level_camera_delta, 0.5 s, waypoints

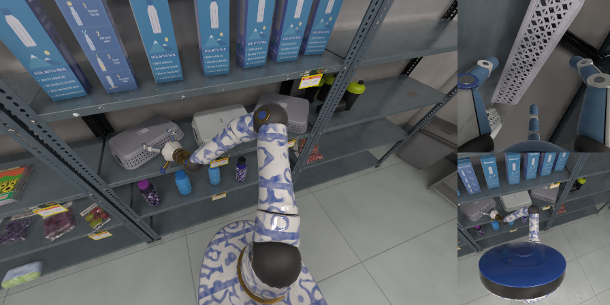R -314 589 562, -73 25 64, -18 -97 18, 126, tips 0 -71 147, 62 35 147, -62 35 147. Base. Camera 1061, 0 75 66, 100 0 0

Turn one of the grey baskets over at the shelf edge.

R496511504500500500498t500503500i498499500m502499500
